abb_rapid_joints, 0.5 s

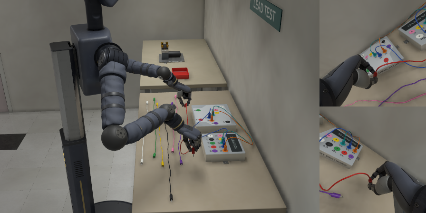R joints -26 52 -7 131 4 -70 68, 372 -354 125, 6 -2 -100, 90 -44 6, 1, tips 14 35 124, 16 59 125, 6 44 66, -10 42 59, -22 41 53. L joints 37 34 -63 106 16 -67 54, 527 94 125, 6 -2 -100, -98 20 -6, 2, tips 14 -34 125, 16 -58 126, 6 -44 66, -10 -42 59, -22 -41 54. Torso joints 831. Base. Camera -218 -1632 1008, 29 85 -43, 94 -34 -2
T_ROB_R: MoveAbsJ [-25.6,51.7,-6.9,130.7,3.7,-70.0,67.9], vmax, fine, tool0;
T_ROB_R: g_MoveTo 1.3;
T_ROB_R: Set_thumb [14.1,35.3,124.4];
T_ROB_R: Set_index [16.4,59.2,125.3];
T_ROB_R: Set_middle [6.3,44.1,66.5];
T_ROB_R: Set_ring [-10.0,41.6,58.7];
T_ROB_R: Set_little [-21.7,40.6,53.3];
T_ROB_L: MoveAbsJ [36.9,34.0,-63.3,105.7,15.8,-66.8,54.0], vmax, fine, tool0;
T_ROB_L: g_MoveTo 1.6;
T_ROB_L: Set_thumb [14.1,-34.3,124.5];
T_ROB_L: Set_index [15.7,-58.0,125.9];
T_ROB_L: Set_middle [6.4,-43.8,66.4];
T_ROB_L: Set_ring [-10.1,-41.7,59.2];
T_ROB_L: Set_little [-21.5,-40.5,53.8];
Set_torso [830.7];
Set_base [0.0,0.0,0.0];

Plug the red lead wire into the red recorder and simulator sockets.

T_ROB_R: MoveAbsJ [-23.8,42.4,-3.5,131.0,15.0,-52.1,75.9], vmax, fine, tool0;
T_ROB_R: g_MoveTo 0.0;
T_ROB_R: Set_thumb [15.0,40.5,123.2];
T_ROB_R: Set_index [16.6,53.2,123.9];
T_ROB_R: Set_middle [6.3,44.2,66.2];
T_ROB_R: Set_ring [-10.0,41.6,59.7];
T_ROB_R: Set_little [-21.1,40.6,53.9];
T_ROB_L: MoveAbsJ [32.7,38.7,-53.7,104.3,40.9,-45.4,56.3], vmax, fine, tool0;
T_ROB_L: g_MoveTo 0.0;
T_ROB_L: Set_thumb [15.3,-40.5,122.6];
T_ROB_L: Set_index [16.7,-52.0,123.8];
T_ROB_L: Set_middle [6.4,-43.9,66.1];
T_ROB_L: Set_ring [-10.4,-42.0,58.8];
T_ROB_L: Set_little [-21.0,-40.5,53.9];
